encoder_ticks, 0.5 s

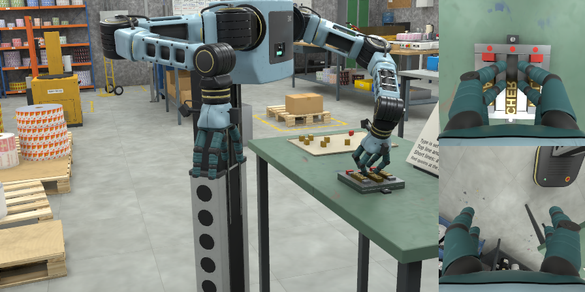R joints 90 147 -102 138 -99 82 82, 151 -482 1070, 0 0 -100, 0 100 0, 112, tips 19 -66 131, 19 66 131, -19 66 131, -19 -66 131. L joints 69 20 -108 87 81 -87 -64, 349 112 907, -29 30 -91, 72 69 0, 15, tips 19 16 131, 19 -15 131, -19 -16 131, -19 16 131. Torso joints 857. Base. Camera 627 -1361 1369, -46 85 -25, 88 46 -4
3077,3715,883,3614,918,2983,2979,112,19,-66,131,19,66,131,-19,66,131,-19,-66,131,2836,2273,821,3041,2975,1054,1319,15,19,16,131,19,-15,131,-19,-16,131,-19,16,131,857,0,0,2048

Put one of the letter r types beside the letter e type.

3077,3715,883,3614,918,2983,2980,112,19,-66,131,19,66,131,-19,66,131,-19,-66,131,2836,2273,821,3042,2975,1054,1319,28,19,23,131,19,-22,131,-19,-15,129,-19,15,128,857,0,0,2048
